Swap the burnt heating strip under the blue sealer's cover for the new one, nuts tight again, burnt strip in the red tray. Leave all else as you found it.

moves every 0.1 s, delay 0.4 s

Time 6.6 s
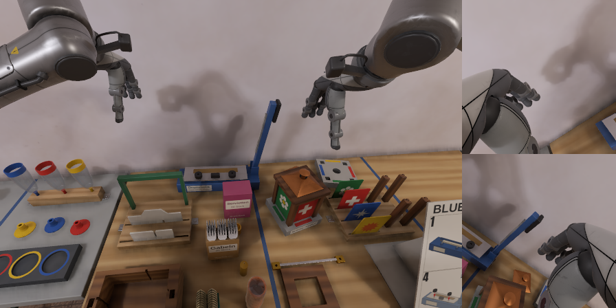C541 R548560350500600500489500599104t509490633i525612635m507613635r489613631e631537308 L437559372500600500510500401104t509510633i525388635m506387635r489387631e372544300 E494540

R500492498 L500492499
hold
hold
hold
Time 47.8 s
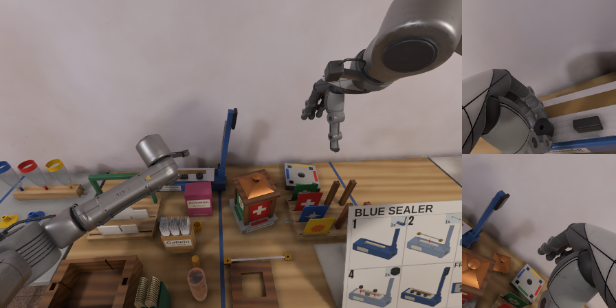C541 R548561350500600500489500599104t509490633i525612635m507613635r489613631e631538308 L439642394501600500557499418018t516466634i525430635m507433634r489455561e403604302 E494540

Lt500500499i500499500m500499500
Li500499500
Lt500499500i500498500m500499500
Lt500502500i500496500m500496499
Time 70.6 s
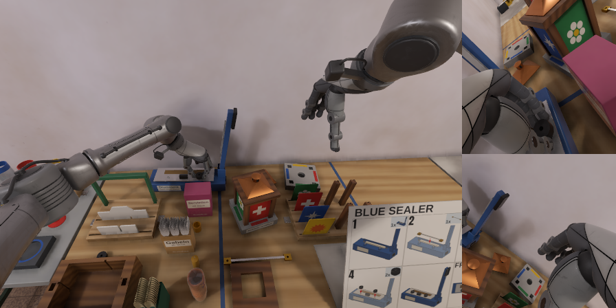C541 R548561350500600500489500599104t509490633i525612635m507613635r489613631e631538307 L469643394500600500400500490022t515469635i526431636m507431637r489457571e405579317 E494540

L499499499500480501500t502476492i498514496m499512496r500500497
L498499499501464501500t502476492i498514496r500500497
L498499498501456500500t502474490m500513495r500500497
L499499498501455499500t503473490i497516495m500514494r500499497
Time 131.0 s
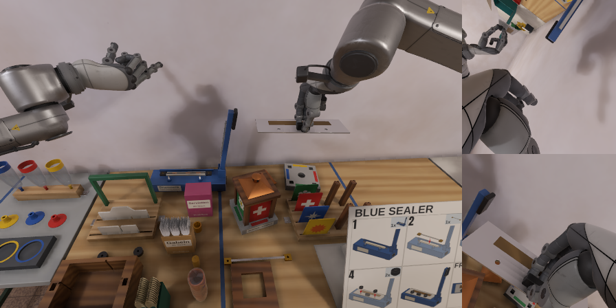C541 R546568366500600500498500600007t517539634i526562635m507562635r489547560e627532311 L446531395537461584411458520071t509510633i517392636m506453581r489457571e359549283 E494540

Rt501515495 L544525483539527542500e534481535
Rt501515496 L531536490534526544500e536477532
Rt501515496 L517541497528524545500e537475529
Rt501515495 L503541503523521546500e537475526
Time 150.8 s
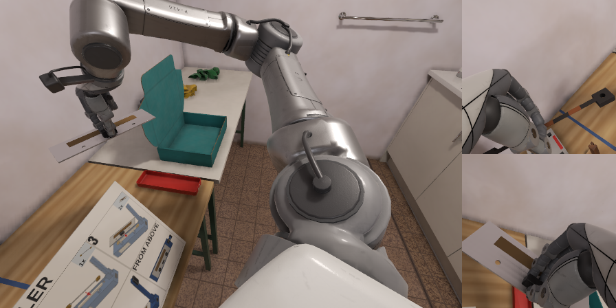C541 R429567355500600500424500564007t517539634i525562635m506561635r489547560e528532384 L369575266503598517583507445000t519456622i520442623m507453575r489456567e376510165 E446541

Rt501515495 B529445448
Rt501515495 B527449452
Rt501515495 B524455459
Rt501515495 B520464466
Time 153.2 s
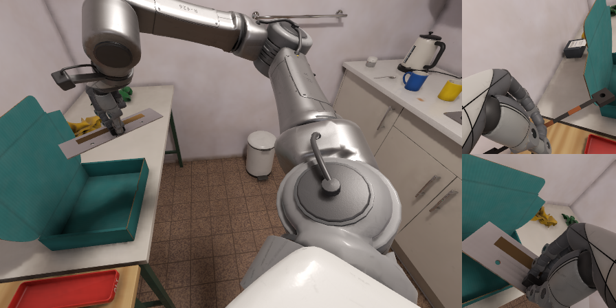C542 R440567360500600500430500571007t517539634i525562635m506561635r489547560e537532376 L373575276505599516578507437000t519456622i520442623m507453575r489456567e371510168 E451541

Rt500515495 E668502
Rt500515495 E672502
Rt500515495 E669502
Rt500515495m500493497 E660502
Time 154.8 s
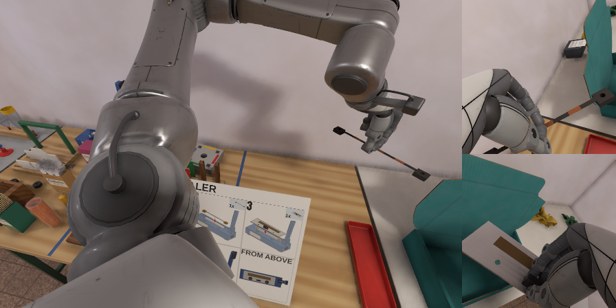C543 R641567254500600500588500548007t517539634i525562635m507562635r489547560e630531156 L579574342514599491418507443000t519456622i520442623m507453575r489456567e476509374 E557543

Rt500515495 L501518496499506502500
Rt500515495 L504532492498511503500
Rt500515495 L507541489499514504500
Rt500515495 L510544486499516503500
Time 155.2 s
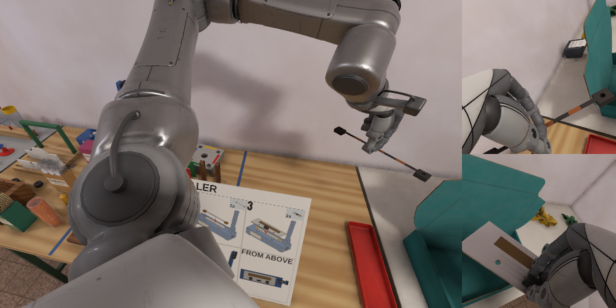C543 R641567254500600500588500548007t517539634i525562635m506562635r489547560e630531156 L579575342514599491417506444000t519456622i520442623m507453575r489456567e476510375 E557543

Rt500515495 L512545484500516501500e528521503
Rt500515495 L512544483500515501500
Rt500515495 L513543481501515500500
Rt500515495 L514543482501516500500
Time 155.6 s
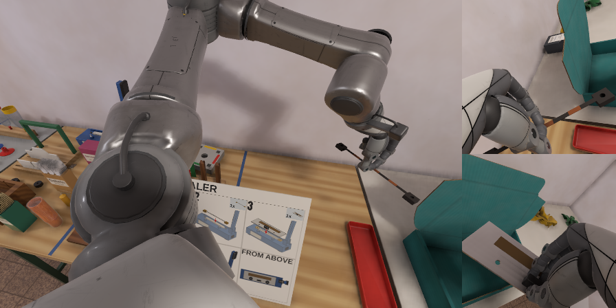C543 R641567254500600500588500548007t517539634i525562635m506562635r489547560e630531156 L582591337506599487408500461000t519456622i520442623m507453575r489456567e483517377 E557543

Rt500515495 L514544482501515499500
Rt500515495 L513544482500514499500
Rt500515495 L513543481500514499500
Rt500515495 L513542482501513498500e530526493
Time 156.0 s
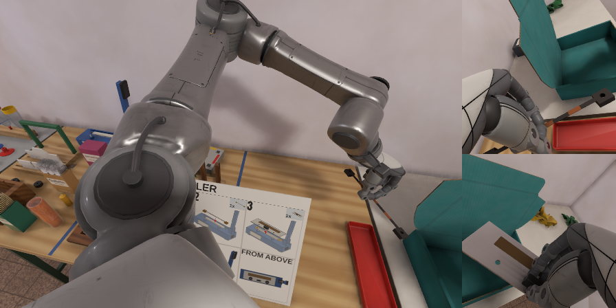C543 R641567254500600500588500548007t517539634i525562635m506562635r489547560e630531156 L588611330501599487401499483000t519456622i520442623m507453575r489456567e496527378 E557543

Rt500515495 L511540483501512497500
Rt500515495 L509536484500510497500
Rt500515495 L507531487500508497500
Rt500515495 L506525490500506497500
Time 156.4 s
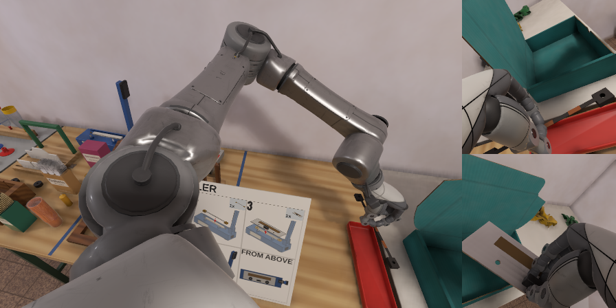C543 R641567254500600500588500548007t517539634i525562635m506562635r489547560e629531156 L594630323499599488400500504000t519456622i520442623m507453575r489456567e508538376 E557543

Rt500515495 L504519492500504497500
Rt500515495 L502514494500502498500
Rt500515495 L500507496
Rt500515495
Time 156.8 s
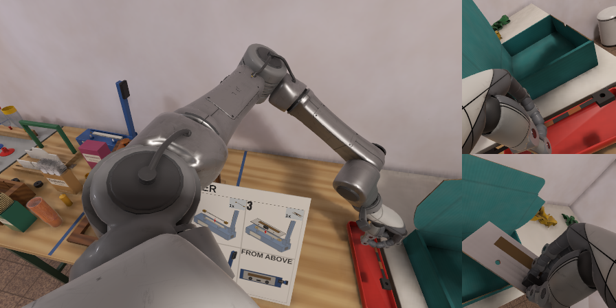C543 R640567254500600500588500548007t517539634i525562635m506562635r489547560e629531156 L598643317501599488401503516000t519456622i520442623m507453575r489456567e515548373 E557543

Rt499515495 L499499499500500499500
Rt499515495
Rt499515495
Rt499515495 L498501498502500501500
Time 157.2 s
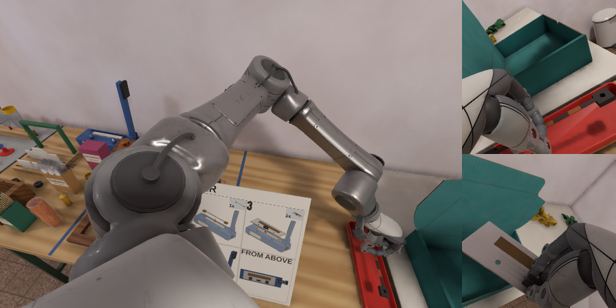C543 R640567254500600500588500548007t517539634i525562635m506562635r489547560e629531156 L599648315503599488402505518000t519456622i520442623m507453575r489456567e516552372 E557543

Rt499515495 L497508495506499505500
Rt499515495 L496514492509498507500
Rt499515495 L498515494507499504500
Rt499515495 L498514497
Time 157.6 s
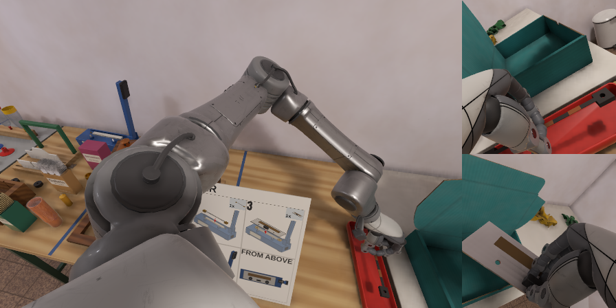C543 R641567254500600500588500548007t517539634i525562635m506562635r489547560e629531156 L599648315503599489402505518000t519456622i520442623m507453575r489456567e516552372 E557543

Rt499515495 L498511500501500500500
Rt499515495 L498508501
Rt499515495 L499504500t500500499i500501499m500500501r500500501
Rt499515495 Lt499505500i499496500m500500502r500501503
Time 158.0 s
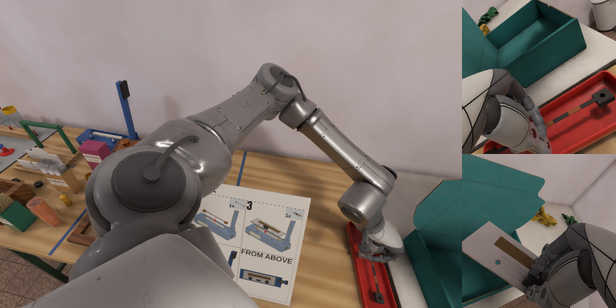C543 R640567254500600500588500548007t517539634i525562635m506562635r489547560e629531156 L598654314496600498402497517000t519456622i520442623m507453575r489456567e521556370 E557543

Rt499515495 Lt499508500i499493500m500500502r500501504
Rt499515495 Lt499507501i499493501m500500502
Rt499515495 Lm500500502
Rt499515495 Lm500500502
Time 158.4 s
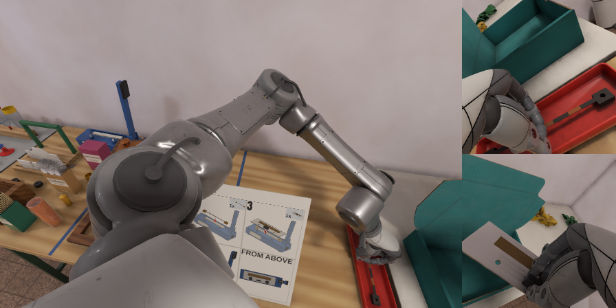C543 R641567254500600500588500548007t517539634i525562635m506562635r489547560e629531156 L598657314496600498402497517000t518457622i520441623m507453576r489456569e522558369 E557543

Rt499515495 Lm500500502
Rt499515495
Rt499515495
Rt499515495
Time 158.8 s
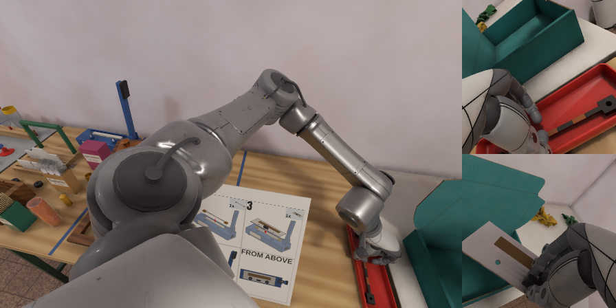C543 R641567254500600500588500548007t517539634i525562635m506562635r489547560e629531156 L598657314496600498402497517004t517464622i519434624m507453579r489457571e522558369 E557543

Rt499515495 L498495500
Rt499515495 L498483500
Rt499515495 L499469500
Rt499515495 L499457499
Rt499515495 L499450499i500501500
Rt499515495 L499447499
Rt499515495 L498445499
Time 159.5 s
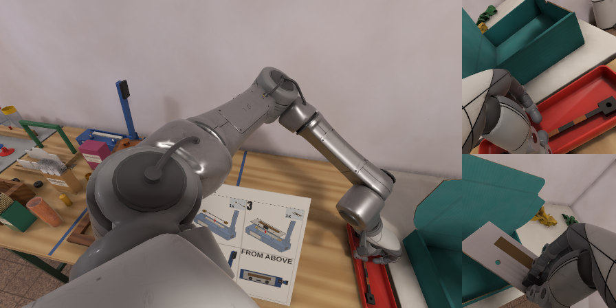C543 R640567254500600500588500548007t517539634i525562635m506562635r489547560e629531156 L598652314496600498401497517004t517464623i519434624m507453580r489457571e521553370 E557543

Rt499515495 L498445500
Rt499515495 L499445500
Rt498515495 L499445499e491467498
Rt498515495 L499447499e490469498
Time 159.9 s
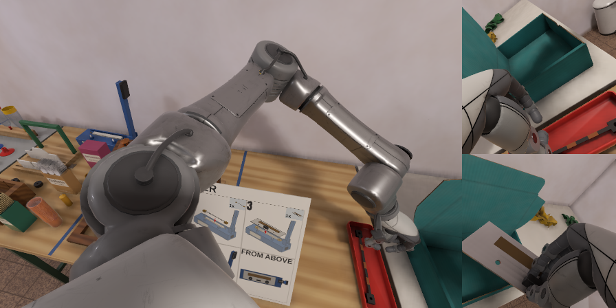C543 R641567254500600500588500548007t517539634i525562635m506562635r489547560e629531156 L598631314497600498401497517004t517464623i519435624m507453580r489457571e517538372 E557543

Rt498515495 L499452499
Rt498515495 L498458500
Rt498515495 L498466500
Rt498515495 L499474500
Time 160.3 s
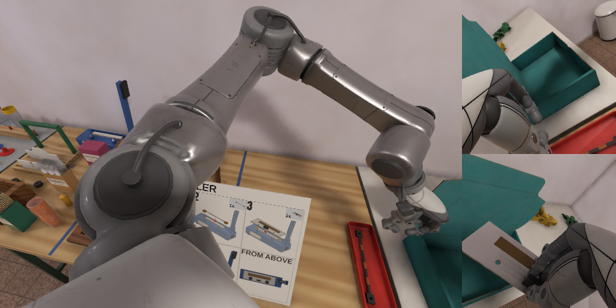C543 R641567254500600500588500548007t517539634i525562635m506562635r489547560e629531156 L598608314497600498401497517004t517464623i519435624m507453580r489457571e512523371 E557543

Rt498515495 L499487500
Rt498515495
Rt498515495
Rt498515495
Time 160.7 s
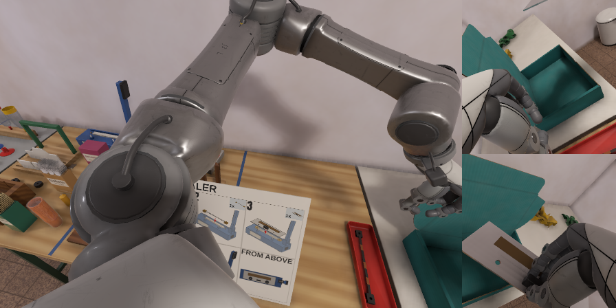C543 R641567254500600500588500548007t517539634i525562635m506562635r489547560e629531156 L598591314497600498401497517004t517464623i519435624m507453580r489457571e509516371 E557543

Rt498515495 B499501501
Rt498515495 B495506506
Rt498515495 B489516514
Rt498515495 B481526523
Rt498515495 B474535531
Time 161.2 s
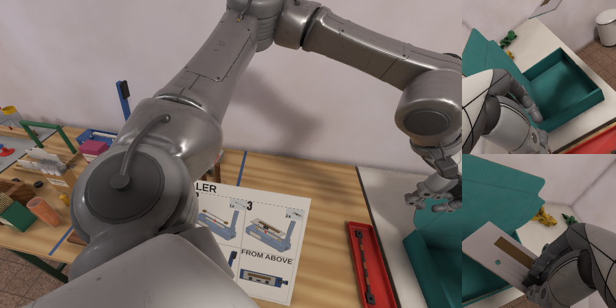C543 R641567254500600500588500548007t517539634i525562635m506562635r489547560e629531156 L598589314496600498402497517004t517464623i519435624m507453580r489457571e508516371 E557543

Rt498515495 B468542537
Rt498515495 B464547542
Rt498515495 B462550546
Rt498515495 B460552548
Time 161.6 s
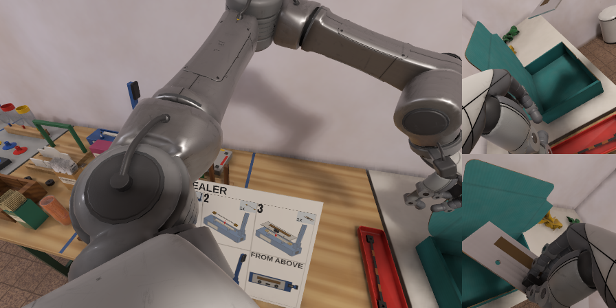C543 R639568254499600500588500548007t517539634i525562635m506562635r489547560e626531160 L597590314496600498402496517004t517464623i519435624m507453580r489457571e501516373 E557543

Rt498515495 B460552547
Rt498515495 B462549545
Rt498515495 B466545541
Rt498515495 B471539536
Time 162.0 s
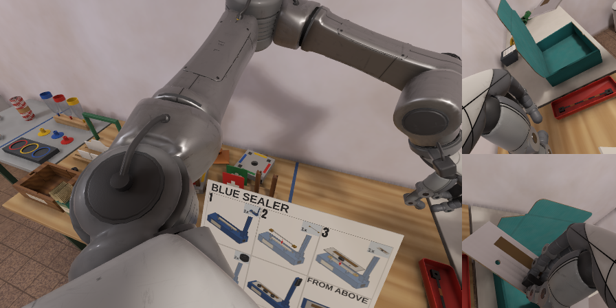C543 R640567254500600500588500548007t517539634i525562635m506562635r489547560e627531159 L598589313496600498402497517004t517464623i519435624m507453580r489457571e502516372 E557543

Rt498515495 B476532529
Rt498515495 B483523521
Rt498515495 B491513511
Rt498515495 B497506505
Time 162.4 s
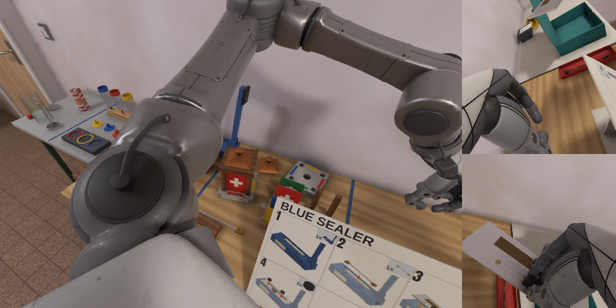C543 R641567254500600500588500548007t517539634i525562635m506562635r489547560e629531158 L598589313497600498402497517004t517464623i519435624m507453580r489457571e506516371 E557543

Rt498515495 B497509507
Rt497515495 B494520516
Rt497515495 B491533525
Rt497515495 B488544532
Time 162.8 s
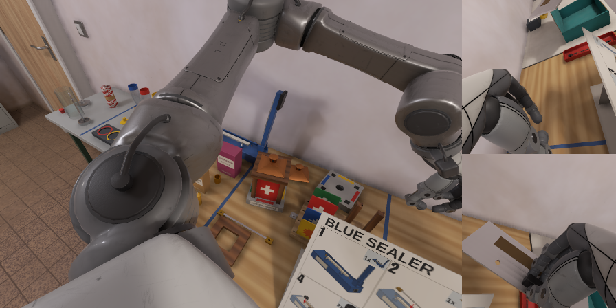C543 R641567253500600500588500548007t517539634i525562635m506562635r489547560e631531155 L599589313497600498402497517004t517464623i519435624m507453580r489457571e510516370 E557543

Rt497515495 B484552538
Rt497515495 B482558543
Rt497515495 B481561546
Rt497515495 B481562547
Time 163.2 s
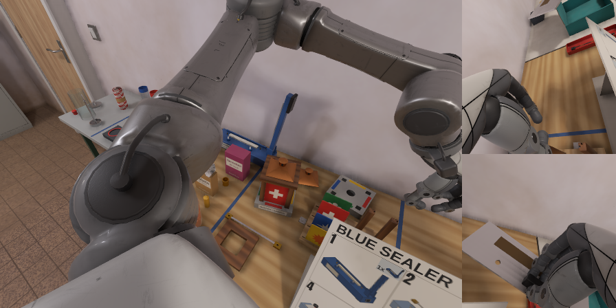C543 R640568255499600501588500548007t517539634i525562635m506562635r489547560e626531163 L597589315496600499402496517004t517464623i519435624m507453580r489457571e501516375 E557543

Rt497515495 B481562547
Rt497515495 B482559544
Rt497515495 B484553540
Rt497515495 B486545535
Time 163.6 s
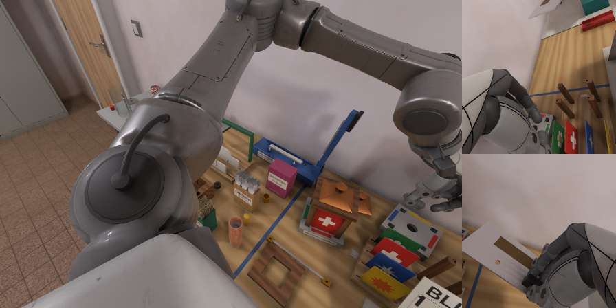C543 R640567254500600500588500548007t517539634i525562635m506562635r489547560e628531160 L598589313496600498402497517004t517464623i519435624m507453580r489457571e503516373 E557543

Rt497515495 B489536527
Rt497515495 B493525519
Rt497515495 B497512510
Rt497515495
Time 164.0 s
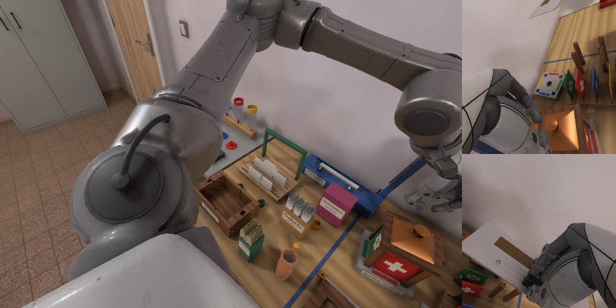C543 R641567253500600500588500548007t517539634i525562635m506562635r489547560e629531158 L598589313497600497402497517004t517464623i519435624m507453580r489457571e506516371 E557543

Rt497515495
Rt497515495
Rt497515495
Rt497515495
